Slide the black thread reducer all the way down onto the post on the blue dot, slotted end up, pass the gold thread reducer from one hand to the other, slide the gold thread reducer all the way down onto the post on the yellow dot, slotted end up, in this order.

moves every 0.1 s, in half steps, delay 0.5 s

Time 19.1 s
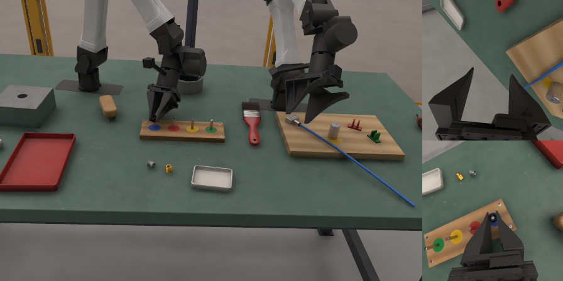C534 R476630472489569429402505520015 L562615457487570430580549534075

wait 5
R498498504500502500500
R499496506497502501500
R498494508
R496494507495504502500
R497498505
R498504504496502500500
hold
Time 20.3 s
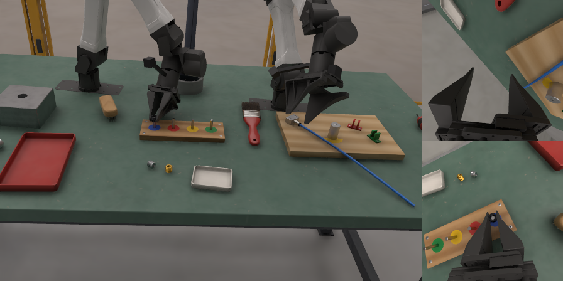C534 R476630472489567427402505520015 L562615457487570430580549534075

hold
hold
R499508502
R499512502
R499516502503500499500
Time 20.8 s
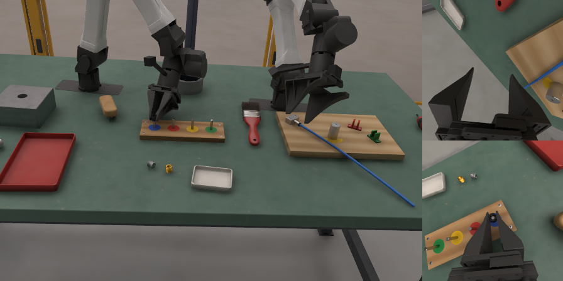C534 R477629472488565425402506521015 L562615457487570430580549534075

R499518502505500498500
R502520501507498499500
R502522501511498501500
R502524501
R502524501512498499500
R502524501512498499500
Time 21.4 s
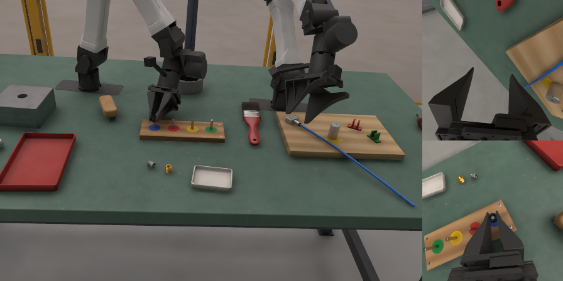C534 R477630472488565425402506521015 L562615457487570430580549534075

R500524500512498499500
R500522500512498499500
R500524500
R500524500513498498500
hold
